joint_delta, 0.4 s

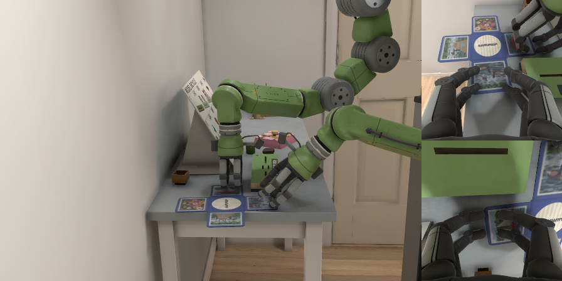R joints 3 -16 56 61 142 123 70, 485 -199 -1, 4 9 -100, 42 90 9, 20, tips 18 -18 130, 18 18 131, -18 18 131, -18 -18 130. L joints -40 -16 6 115 151 71 -97, 440 -58 28, 63 -34 -70, -48 -88 0, 42, tips 18 29 147, 18 -29 147, -18 -30 147, -18 29 146. Torso joints 706. Base. Camera 880 860 457, -29 -92 -27, -95 32 -5

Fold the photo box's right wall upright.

R500517497483501500478500t500500501i500500500m500500500r500500500 L501501500499502499500499i500500500m500502500r500500500 B500500500
